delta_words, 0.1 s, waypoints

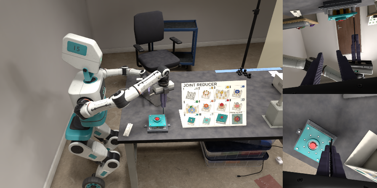R 97 843 1056, 0 100 0, 92 0 38, 3. L -19 828 1199, 3 1 -100, 100 0 3, 36. Base. Camera 990, -3 57 82, 100 6 0

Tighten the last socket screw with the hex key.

R down 1 away 1 ccw 53 close 3 L near 1 tipaway 0 B500500500
